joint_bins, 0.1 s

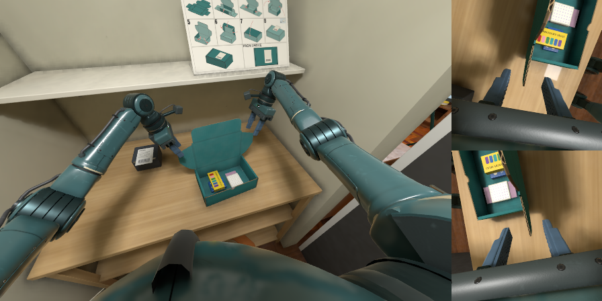R joints 71 19 -28 35 54 -105 -95, 620 -266 219, -6 33 -94, 99 16 -1, 50. L joints 60 13 -44 72 60 -97 -39, 567 55 215, 6 -33 -94, -99 -16 -1, 50. Torso joints 474. Base. Head -14 43. Camera 110 -20 607, 71 -17 -68, -24 -97 0

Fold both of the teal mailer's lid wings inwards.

123 126 128 127 127 134 127 115 124 125 125 123 125 135 125 116 128 128 128 128 128 128
